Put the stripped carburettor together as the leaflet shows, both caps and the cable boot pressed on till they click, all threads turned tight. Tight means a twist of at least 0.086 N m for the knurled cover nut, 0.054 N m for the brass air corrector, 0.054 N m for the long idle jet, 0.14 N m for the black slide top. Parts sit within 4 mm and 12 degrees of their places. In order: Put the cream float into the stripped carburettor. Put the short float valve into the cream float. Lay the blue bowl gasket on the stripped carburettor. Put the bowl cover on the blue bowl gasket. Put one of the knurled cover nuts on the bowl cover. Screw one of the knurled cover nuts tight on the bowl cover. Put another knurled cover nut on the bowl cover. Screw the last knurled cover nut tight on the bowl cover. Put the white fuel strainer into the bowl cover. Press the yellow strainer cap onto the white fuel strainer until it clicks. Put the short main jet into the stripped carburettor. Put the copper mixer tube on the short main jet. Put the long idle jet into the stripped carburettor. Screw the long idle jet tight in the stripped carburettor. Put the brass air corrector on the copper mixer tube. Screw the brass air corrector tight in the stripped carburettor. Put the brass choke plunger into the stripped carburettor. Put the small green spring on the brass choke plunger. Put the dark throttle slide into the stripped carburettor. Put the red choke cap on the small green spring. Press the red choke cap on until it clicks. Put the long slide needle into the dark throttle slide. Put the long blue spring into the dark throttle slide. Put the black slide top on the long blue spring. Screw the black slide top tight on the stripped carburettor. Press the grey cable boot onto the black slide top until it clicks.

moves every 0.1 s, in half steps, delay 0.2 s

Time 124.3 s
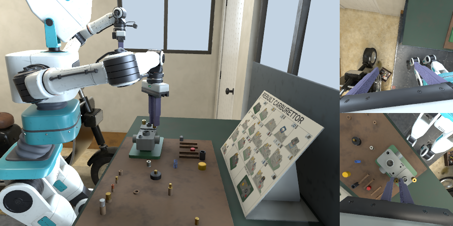C517 R485586489500600500429500570020e467520415 L429537612500600500522500402128e363504624

R501500502499500498480
hold
R500500500
hold
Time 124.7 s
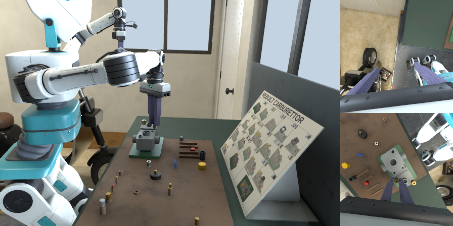C517 R485586489500600500426500568020e467520416 L429537612500600500522500402128e363504624

hold
hold
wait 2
R500500500501546502500
R500500500501594502500
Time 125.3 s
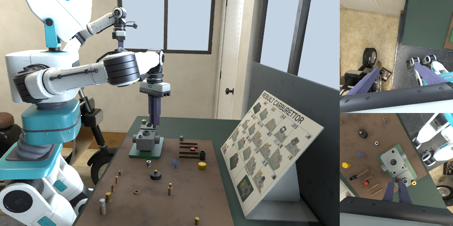C517 R485586489501600500426500568014e467520416 L429537612500600500522500402128e363504624

R500500500500608500500e496484500
R500500500500608500500
R500500500500608500500
R500500500500608500500
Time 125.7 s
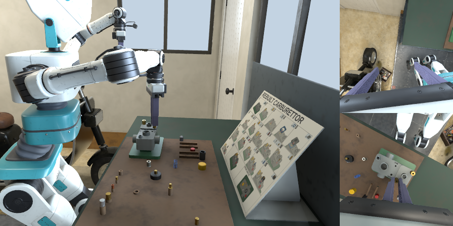C517 R485586489500600500495500600014e467518416 L429537612500600500522500402128e363504624

R500500500500608500500e496484500
R500500500500608500500
R500500500500608500500
R500500500500608500500e494482502
